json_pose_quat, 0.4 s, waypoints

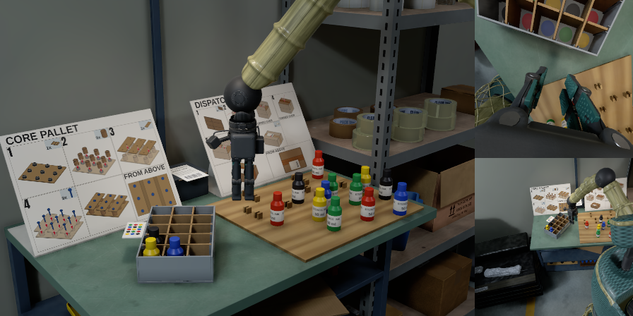R 802 -159 144, 0 1 -100, 36 -93 -1, 36. Base. Camera 368 1042 670, 33 -88 -33, -94 -35 0
{"arm": {"position": [0.802, -0.159, 0.144], "rotation": [0.004, -0.983, -0.185, 0.000], "gripper": 0.036}, "base": [0.000, 0.000, 0.000]}

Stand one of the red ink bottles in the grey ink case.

{"arm": {"position": [0.750, -0.276, 0.133], "rotation": [0.003, -0.983, -0.185, 0.002]}}
